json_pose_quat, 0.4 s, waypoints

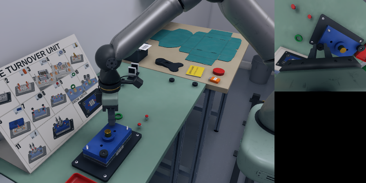R 540 267 931, 0 0 -100, -53 85 0, 24. Base. Camera 157 808 1467, 39 -74 -54, -88 -48 1
{"arm": {"position": [0.540, 0.267, 0.931], "rotation": [0.000, -0.276, 0.961, -0.001], "gripper": 0.024}, "base": [0.000, 0.000, 0.000]}

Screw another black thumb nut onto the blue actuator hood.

{"arm": {"position": [0.540, 0.268, 0.928], "rotation": [0.000, 0.130, 0.992, 0.000], "gripper": 0.000}, "base": [0.000, -0.001, 0.000]}
